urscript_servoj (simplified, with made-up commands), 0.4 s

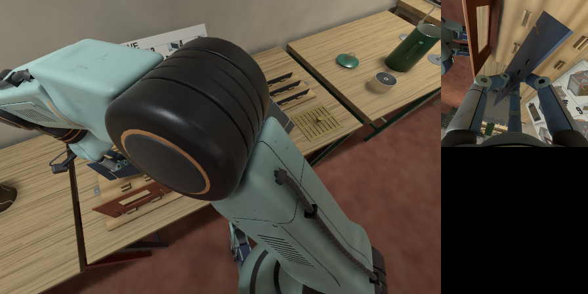R joints -60 34 74 -17 80 57, 287 441 144, 0 -26 -97, 99 14 -4, 0, tips 0 -9 146, 5 4 146, -5 4 146. Torso joints 197. Camera 41 203 615, 47 -6 -88, -12 -99 0
servoj([-1.0487, 0.5993, 1.2945, -0.2895, 1.3948, 1.0012])
rq_move(255)
set_thumb([0.000, -0.009, 0.146])
set_index([0.005, 0.004, 0.146])
set_middle([-0.005, 0.004, 0.146])
set_torso([0.197])

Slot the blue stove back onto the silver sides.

servoj([-0.9194, 0.5205, 1.3090, -0.1985, 1.4583, 1.2785])
rq_move(181)
set_thumb([0.000, 0.021, 0.124])
set_index([-0.028, -0.016, 0.110])
set_middle([0.029, -0.016, 0.110])
